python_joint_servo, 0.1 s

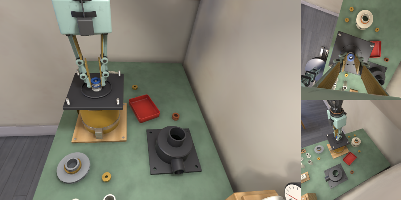R joints 36 42 94 0 45 -46, 705 -482 228, 0 0 -100, 19 -98 0, 30. Torso joints 166. Camera 250 -584 581, 70 -14 -70, -10 -99 9
arm.servo_j([0.621, 0.727, 1.634, 0.001, 0.777, -0.809])
arm.gripper.move(0.030)
torso.move(0.166)

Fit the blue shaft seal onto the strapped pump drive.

arm.servo_j([0.621, 0.735, 1.634, 0.001, 0.773, -0.809])
arm.gripper.move(0.000)
